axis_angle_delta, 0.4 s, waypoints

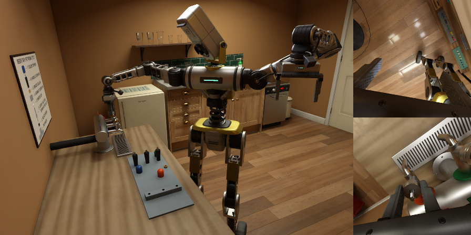R 117 -673 202, 0 0 -100, 91 42 0, 31. L 331 374 422, 0 0 -100, 0 -100 0, 110. Base. Camera 1198 307 641, -85 -40 -34, -41 91 -5

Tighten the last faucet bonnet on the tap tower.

right position: 0.0 -0.1 0.0; rotation: 0.00 0.00 -1.00 52.1; gripper: 0.0
left position: 0.0 0.0 0.1
base: 0.0 0.0 0.0
